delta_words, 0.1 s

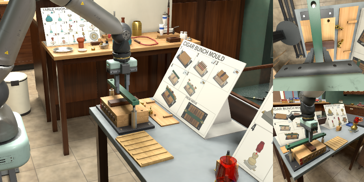R -56 491 1319, 0 100 0, 92 0 39, 27. Camera 612, 0 35 94, 100 0 0

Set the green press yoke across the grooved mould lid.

R down 4 close 10
